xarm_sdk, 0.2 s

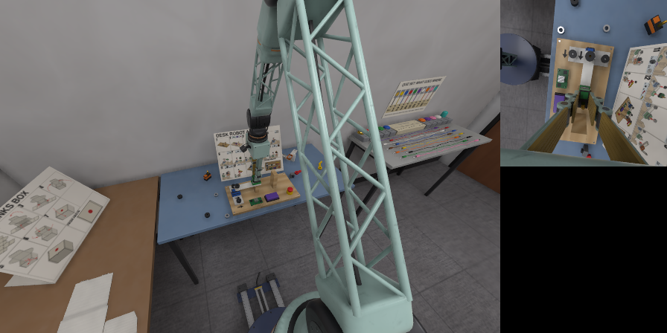R 717 -68 142, 0 0 -100, 100 1 0, 22. Base. Camera 60 184 826, 71 -23 -66, -31 -95 0
arm.set_servo_cartesian([717.0, -67.6, 142.1, 179.9, 0.0, 90.5])
arm.set_gripper_position(109)
base.move(0.0, 0.0, 0.0)

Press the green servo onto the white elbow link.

arm.set_servo_cartesian([717.0, -67.6, 139.6, 179.9, 0.0, 90.5])
arm.set_gripper_position(0)
